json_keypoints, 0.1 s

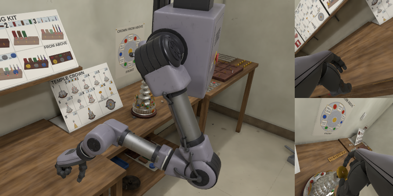R 329 -554 253, 1 -2 -100, 5 -100 2, 20, tips 15 22 108, 23 70 109, 5 44 64, -12 42 57, -28 39 52. L 297 289 197, 6 6 -100, -100 5 -5, 40, tips 15 -19 124, 23 -75 125, 5 -74 125, -11 -40 66, -27 -38 59. Base. Camera -163 915 888, 28 -85 -45, -94 -33 5
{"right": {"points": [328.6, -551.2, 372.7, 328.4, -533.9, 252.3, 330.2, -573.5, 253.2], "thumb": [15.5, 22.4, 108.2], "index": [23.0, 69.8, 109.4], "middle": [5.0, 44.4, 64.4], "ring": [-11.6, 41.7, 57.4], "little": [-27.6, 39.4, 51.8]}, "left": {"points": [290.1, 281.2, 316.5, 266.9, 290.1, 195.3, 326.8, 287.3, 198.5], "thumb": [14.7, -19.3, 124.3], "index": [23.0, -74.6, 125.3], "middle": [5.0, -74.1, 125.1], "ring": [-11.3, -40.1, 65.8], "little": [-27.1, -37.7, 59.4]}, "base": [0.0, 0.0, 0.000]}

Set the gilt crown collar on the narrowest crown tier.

{"right": {"points": [325.9, -552.3, 368.7, 328.0, -541.3, 248.6, 329.1, -565.9, 248.9], "thumb": [16.2, 26.2, 107.2], "index": [23.1, 66.9, 108.4], "middle": [5.0, 44.6, 65.0], "ring": [-11.4, 41.0, 58.2], "little": [-27.4, 39.5, 51.7]}, "left": {"points": [290.0, 280.9, 316.4, 266.5, 289.8, 195.2, 326.8, 287.1, 198.4], "thumb": [14.8, -19.3, 124.4], "ring": [-11.5, -40.0, 65.9], "little": [-27.5, -38.0, 58.5]}}
